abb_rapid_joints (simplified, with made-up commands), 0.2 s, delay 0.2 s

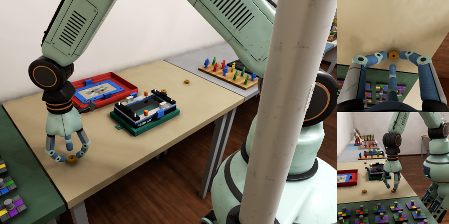R joints -39 38 101 -8 35 -115, 376 324 37, -1 1 -100, -94 34 1, 32, tips 0 -24 146, 21 12 146, -21 12 147. Torso joints 268. Base. Camera -133 478 509, 57 -61 -55, -69 -72 8
MoveAbsJ [-38.5,38.3,100.7,-8.2,34.7,-114.9], v10, fine, tool0;
g_MoveTo 32.2;
Set_thumb [0.0,-24.2,146.5];
Set_index [20.6,12.0,146.4];
Set_middle [-21.1,12.0,146.6];
Set_torso [267.9];
Set_base [0.0,0.0,0.0];

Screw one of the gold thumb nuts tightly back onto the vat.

MoveAbsJ [-38.5,39.5,101.0,-8.5,33.3,-115.0], v30, fine, tool0;
g_MoveTo 32.5;
Set_thumb [0.0,-24.4,146.5];
Set_index [21.0,11.9,146.3];
Set_middle [-20.9,12.0,146.1];
